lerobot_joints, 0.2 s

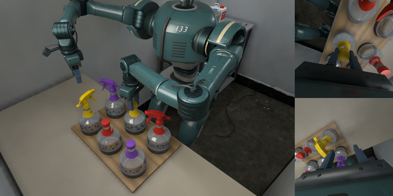R joints 108 55 -104 108 -80 88 66, 437 -251 251, 0 0 -100, -25 -97 0, 59. L joints 84 14 -94 114 -97 88 -157, 321 -11 156, -1 1 -100, 97 23 0, 32. Torso joints 435. Base. Camera 730 486 748, -53 -54 -65, -70 71 -1
{"right_j1.pos": 108.2, "right_j2.pos": 55.3, "right_j3.pos": -103.9, "right_j4.pos": 108.2, "right_j5.pos": -80.0, "right_j6.pos": 88.1, "right_j7.pos": 66.2, "right_grip.pos": 54, "left_j1.pos": 84.2, "left_j2.pos": 14.3, "left_j3.pos": -93.6, "left_j4.pos": 113.8, "left_j5.pos": -96.8, "left_j6.pos": 88.0, "left_j7.pos": -157.1, "left_grip.pos": 29, "t1.pos": 435.4, "forward.pos": 0.0, "left.pos": 0.0, "turn_left.pos": 0.0}

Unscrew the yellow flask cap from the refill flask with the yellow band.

{"right_j1.pos": 108.1, "right_j2.pos": 55.3, "right_j3.pos": -103.9, "right_j4.pos": 107.8, "right_j5.pos": -80.0, "right_j6.pos": 88.0, "right_j7.pos": 65.9, "right_grip.pos": 54, "left_j1.pos": 83.4, "left_j2.pos": 13.6, "left_j3.pos": -94.3, "left_j4.pos": 112.1, "left_j5.pos": -97.7, "left_j6.pos": 87.3, "left_j7.pos": -157.9, "left_grip.pos": 0, "t1.pos": 435.1, "forward.pos": -0.1, "left.pos": 0.0, "turn_left.pos": 0.0}
